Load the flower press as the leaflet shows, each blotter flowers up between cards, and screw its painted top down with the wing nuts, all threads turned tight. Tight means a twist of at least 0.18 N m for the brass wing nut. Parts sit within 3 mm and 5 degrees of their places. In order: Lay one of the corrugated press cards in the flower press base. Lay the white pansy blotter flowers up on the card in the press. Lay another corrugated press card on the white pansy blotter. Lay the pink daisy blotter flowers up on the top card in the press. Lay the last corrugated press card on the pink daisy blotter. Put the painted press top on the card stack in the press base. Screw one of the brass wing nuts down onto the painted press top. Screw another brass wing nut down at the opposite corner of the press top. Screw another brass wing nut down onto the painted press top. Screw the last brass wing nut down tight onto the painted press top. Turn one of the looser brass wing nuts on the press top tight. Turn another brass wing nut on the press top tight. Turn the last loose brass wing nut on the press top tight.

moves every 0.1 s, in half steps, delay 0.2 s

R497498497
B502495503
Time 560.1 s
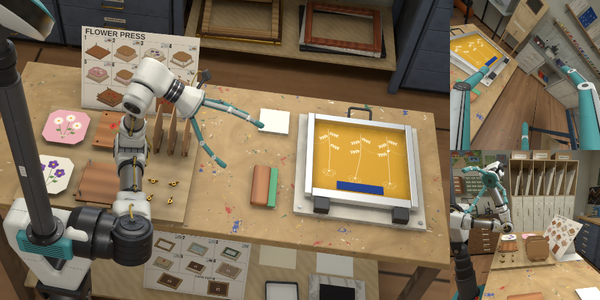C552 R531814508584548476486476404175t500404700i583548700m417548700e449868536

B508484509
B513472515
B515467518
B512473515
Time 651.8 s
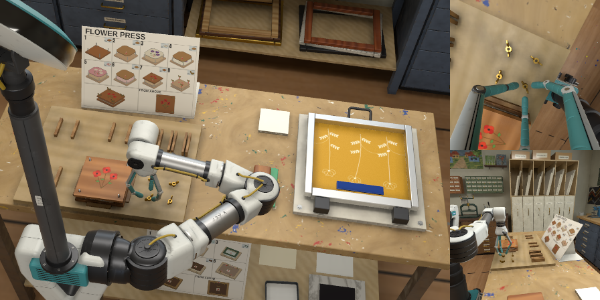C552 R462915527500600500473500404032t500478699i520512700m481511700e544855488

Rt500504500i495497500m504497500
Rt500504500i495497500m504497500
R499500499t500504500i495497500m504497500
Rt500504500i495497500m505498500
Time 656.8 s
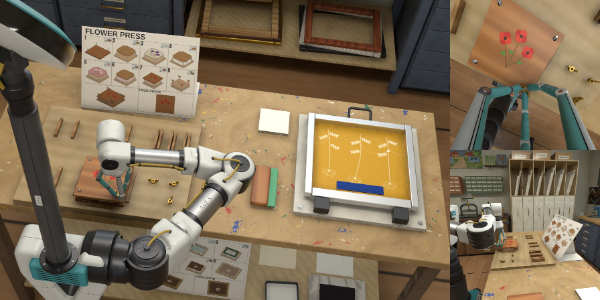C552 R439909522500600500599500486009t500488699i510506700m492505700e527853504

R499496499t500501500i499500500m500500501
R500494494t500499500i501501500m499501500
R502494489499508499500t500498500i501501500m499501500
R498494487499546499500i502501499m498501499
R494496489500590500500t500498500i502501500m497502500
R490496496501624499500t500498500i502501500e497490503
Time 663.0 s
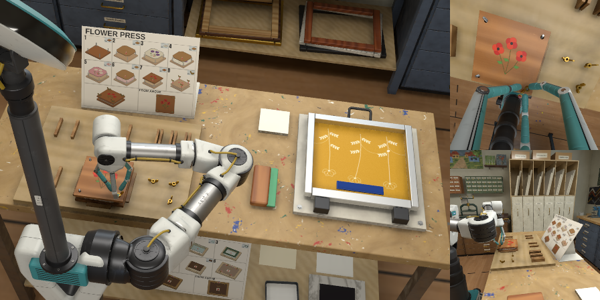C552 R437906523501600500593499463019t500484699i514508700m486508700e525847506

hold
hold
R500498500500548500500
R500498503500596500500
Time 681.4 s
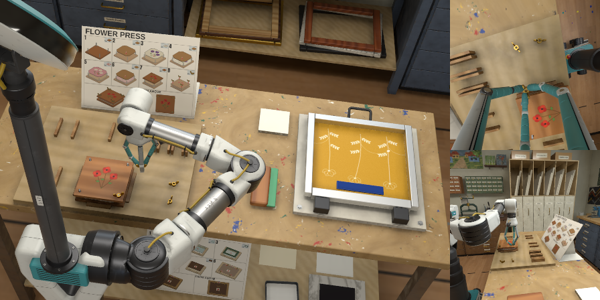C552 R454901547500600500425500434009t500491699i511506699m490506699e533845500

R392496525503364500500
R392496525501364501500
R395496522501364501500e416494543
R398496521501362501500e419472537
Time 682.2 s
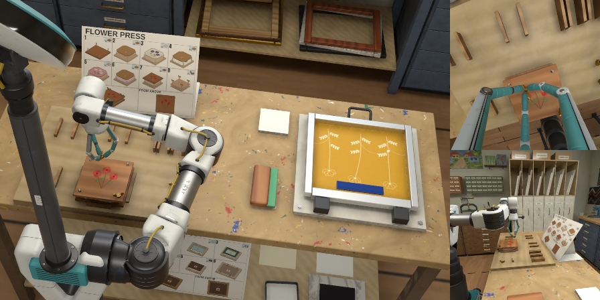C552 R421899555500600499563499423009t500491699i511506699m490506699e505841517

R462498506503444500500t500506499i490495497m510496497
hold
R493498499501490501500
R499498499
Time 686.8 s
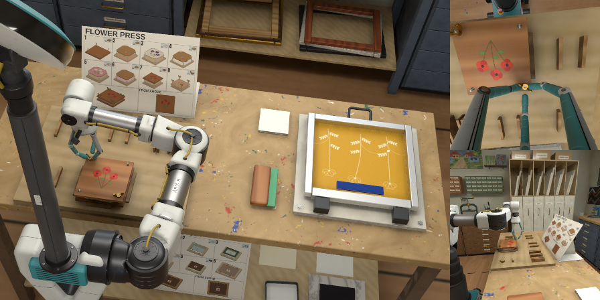C552 R413908560500600500434500575018t500486700i514508699m486508700e495845520

R504498490500646500500i498500500e507500498
R501498490500646500500e507500498
R499498489500646500500e503500500
R497498489500646500500e504500498
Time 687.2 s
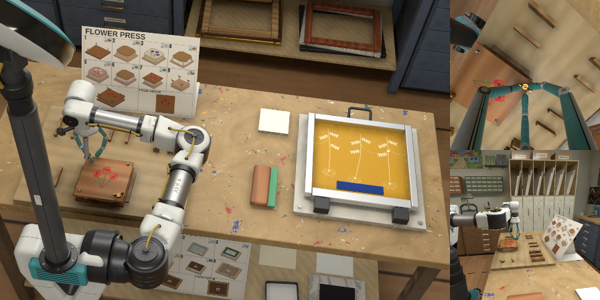C552 R414908559500600500522500597018t500486700i514508700m486508700e497844520

R495498490500646500500
R492498491500646500500
R492498491500634500500
R496494496500566500500
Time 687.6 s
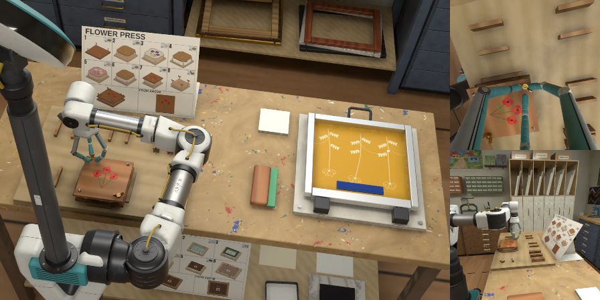C552 R414908558500600500587500549018t500486700i514508700m486508700e497844520

R499490499500486500500t500500499
R502480504500412500500e500488500
R503470505500372500500i498500499e500482500
R502470507501354499500t500498501i500500499e500484500
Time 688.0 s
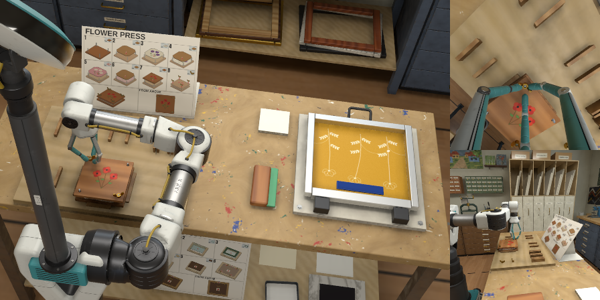C552 R413908557500600500595500531018t500486699i513508700m486508700e497844520

R499476507500348500500i501500500e496492502
R496486507500344500500e496498502
R495492506500344500500
R493496502500344500500
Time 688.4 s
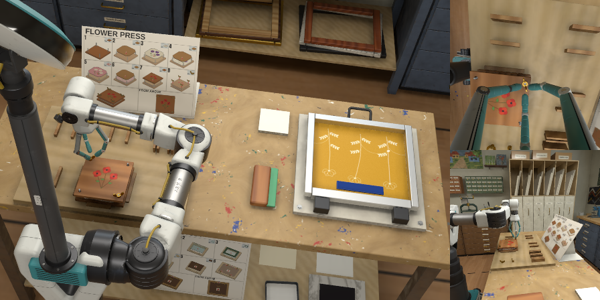C552 R414903559500600500533500595019t500484700i513508699m486508700e496842520

R492496500500344500500
R492498500500344500500
R493498499500344500500e497502500
R494500498500344500500
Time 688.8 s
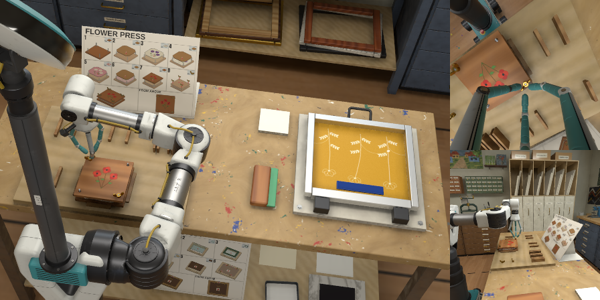C552 R413903560499600500457500590019t500484700i513508699m486508700e495843520

R497498497500344500500
R497498497500344500500
R496498499500344500500e500502500
R496498499500344500500
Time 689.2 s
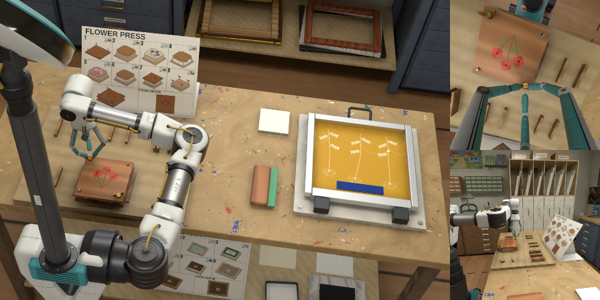C552 R412903559499600500403499523019t500484700i513508699m486508700e495843520

R497498500501344499500
R497498500500344500500
R497498500501344501500e496502502
R494498500501344501500
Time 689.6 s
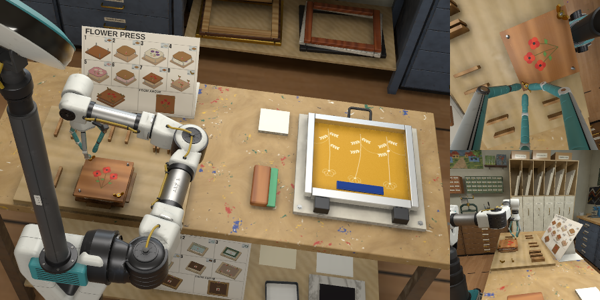C552 R412903560500600499421500439019t500484700i513508699m486508700e494843520

R492498500501344501500
R492498500500344500500
R490500499500344500500e493500502
R490504496500344500500e493500502
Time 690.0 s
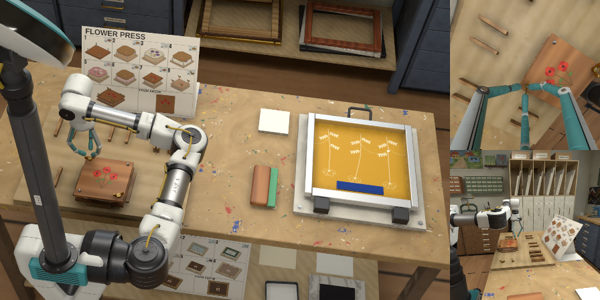C552 R412903560500600499498499400019t500484700i513508699m486508700e494844521

R491510495501352501500e496504502
R494522495500398500500
R496532496500452500500
R497526497
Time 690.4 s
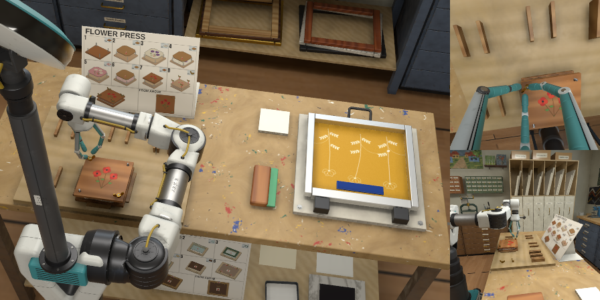C552 R410905560500600499579500438019t500484700i513508699m486508700e492845521

hold
hold
hold
hold
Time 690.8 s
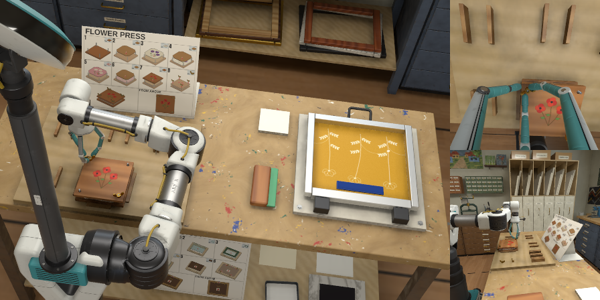C552 R410908560500600499582499443019t500484700i513508699m486508700e492847521

R501498501501548499500
R503498503501596499500
R506498502501634499500
R507498501500646500500e507502498
R508498500500650500500
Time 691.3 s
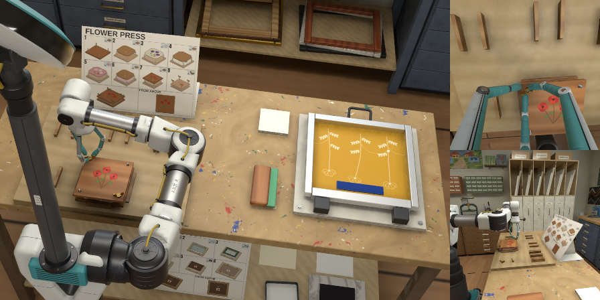C552 R411908560500600500568499427019t500484700i514507699m486508700e493847521

R507498498500650500500
R507498495500652500500i500503501m501498500
R507498495500652500500e510502498
R507498493500652500500i499503500
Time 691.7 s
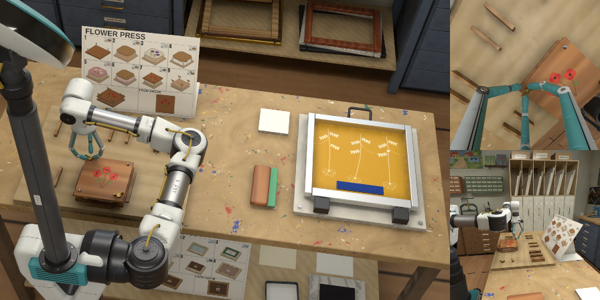C552 R412908560500600499491499400019t500484700i514506699m486509700e494847520

R505498491500650500500
R504498490499650499500i499502500
R501498490499652499500m502497499
R499498489499652499500e504502498
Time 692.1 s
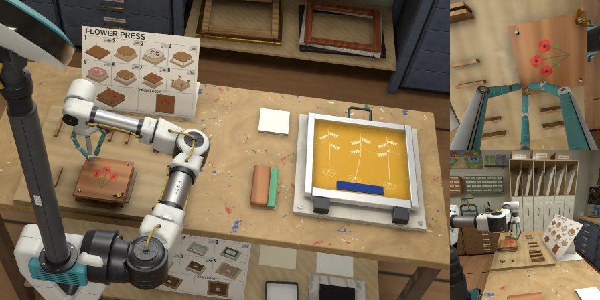C552 R414908560499600500413499451020t500484700i514508700m486509700e496848520

R497498489500652500500m502496499e503500500
R494498489500652500500m502496499
R492498491500652500500i498500499
R491498492500650500500
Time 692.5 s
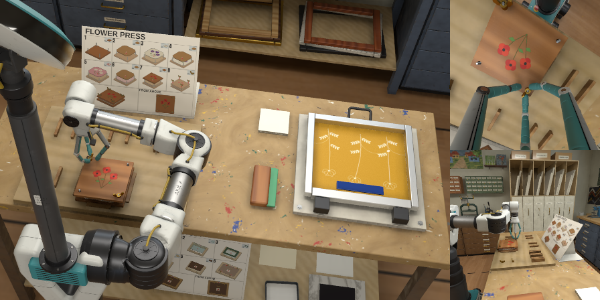C552 R414908558499600500403499525020t500484700i514509700m486509700e497849520

R490498491500650500500e493502502
R490498494500650500500e493500502
R488498495500652500500m502496498
R489498498500652500500
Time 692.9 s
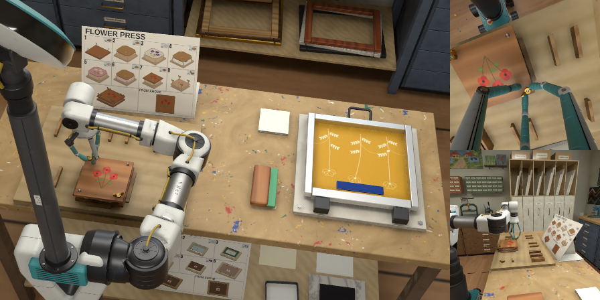C552 R413908557500600500455499589020t500484700i514508700m486508700e496849520

R489498501500652500500i497500499
R489498503500652500500
R490496505500652500500e490502502
R492496506500652500500i497500499m501497499e490500502
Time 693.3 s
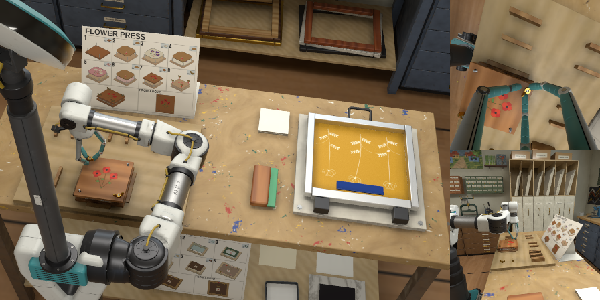C552 R411908557500600500549500587019t500484700i514508700m487508699e494850520

R493496505500638500500e493500502
R494494500500568500500m502497500
R498490496501486499500m502497500
R501478493501416499500i497500500
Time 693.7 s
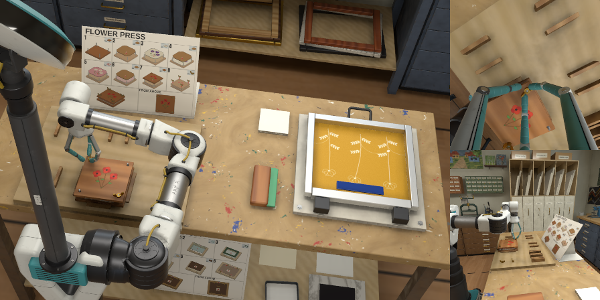C552 R410908558500600500595500531019t500484700i514508699m486507699e493850521

R502470491500380500500
R502468491500364500500m501501500e513456498
R505476491500358500500i499499499m499503500e517452496
R507484495500356500500i502500500e514464496
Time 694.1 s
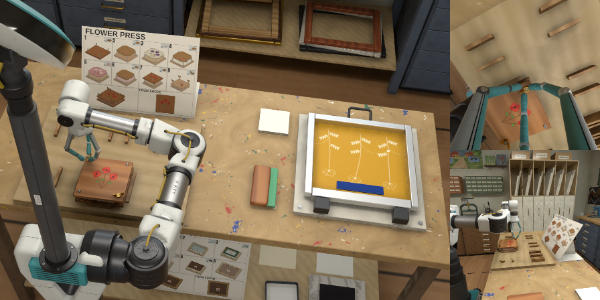C552 R410906558500600500584500554017t500484700i512508700m487505699e493849521

R505492497500356500500e511488497
R504498501500356500500e507500498
R504500501500356500500
R501498501500356500500
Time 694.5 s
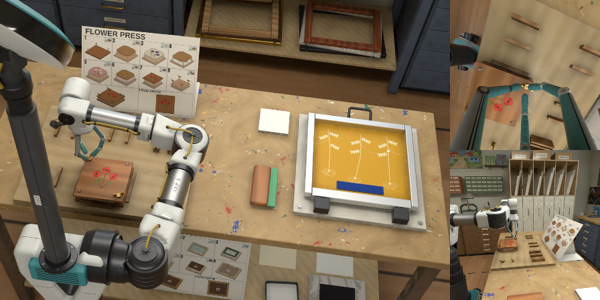C552 R412903557500600501518499598018t500484700i513508699m487508699e495843520

R501498501500356500500
R499498501500356500500
R499498501500356500500
R499498501501356499500e496498502
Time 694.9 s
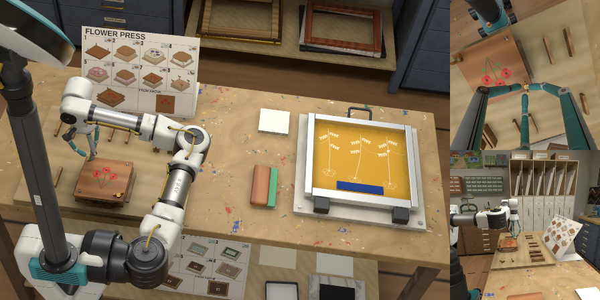C552 R412903557499600500441499580019t500484700i513508699m486508699e496844520

R497498500501356499500
R499498499501356499500
R499498499500358500500
R500498500500358500500
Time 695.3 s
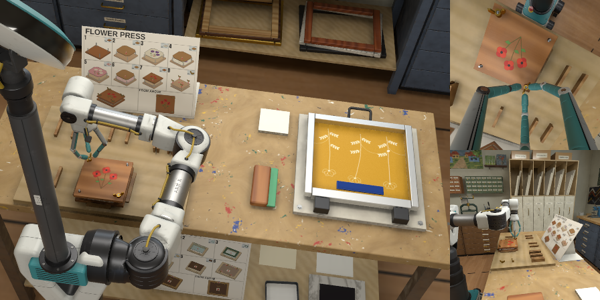C552 R412903558499600500400499501019t500484700i513508699m486508699e495844520

R500498500500356500500e500500500
R501498499500356500500
R501498499500356500500
R501498499500356500500
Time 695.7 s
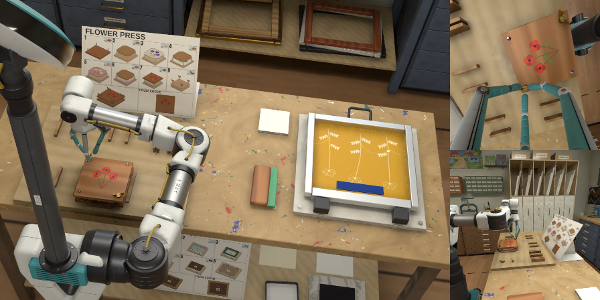C552 R413903558499600500424499435019t500484700i513508699m486508699e495845520

R503498500500356500500
R501498501501356499500e504498498
R502498504501356499500
R500504506500356500500
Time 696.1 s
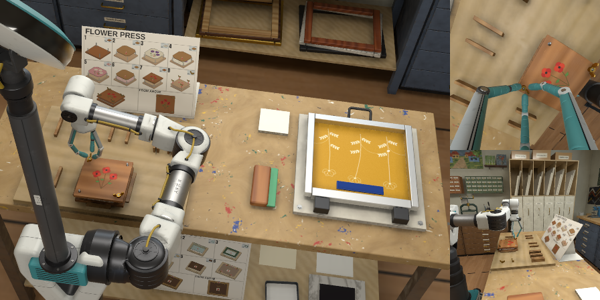C552 R413903558500600499495499400019t500484700i513508699m486508699e495845520

R498510506500364500500
R497522503500408500500
R497530500500456500500
R497526497
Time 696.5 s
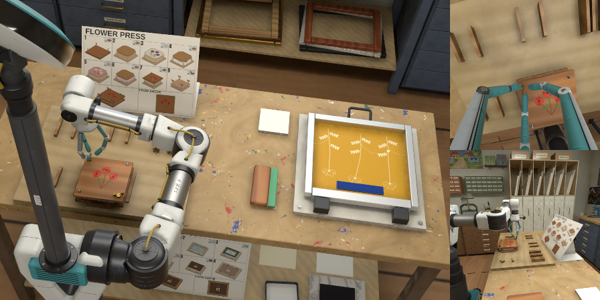C552 R414904559501600500575499434019t500484700i513508699m486508699e495846520

hold
Rt500501499
hold
hold
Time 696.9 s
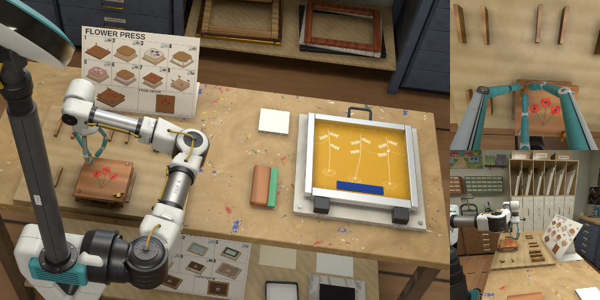C552 R414908559501600499582499443019t500484700i513508699m486508699e495848520

hold
R500498494500548500500e507498498
R500498492500596500500
R499498489500634500500t500501500
R498498490501646499500
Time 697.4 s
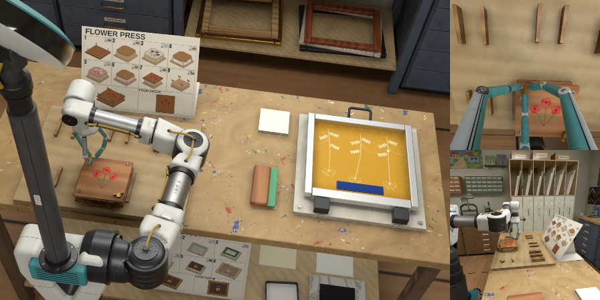C552 R414908559500600499579499439019t500484699i513508699m486508699e495848520

R495498490501650499500t500503499i496497499m503497499e504502498
R492498491500652500500t500507498i492495497m508495497
R492498491500652500500t500504499i494496498m506495498
R491498492500652500500i498499499m502497499
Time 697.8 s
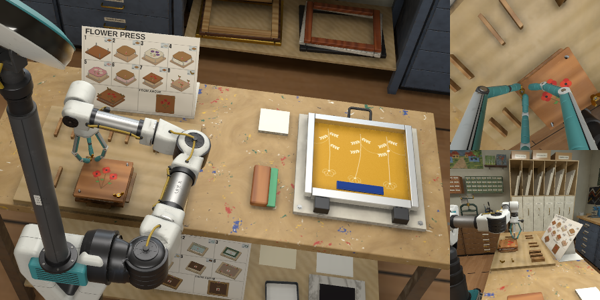C552 R414908558500600500512500401018t500484699i512507699m487509699e496849520

R490498494500650500500i501500501m501497500
R488498495500650500500t500502500i502501501m500497500e493502502
R489498498500652500500t500501500i503502501m499498500e493500502
R489498501500652500500m498499501e489500503
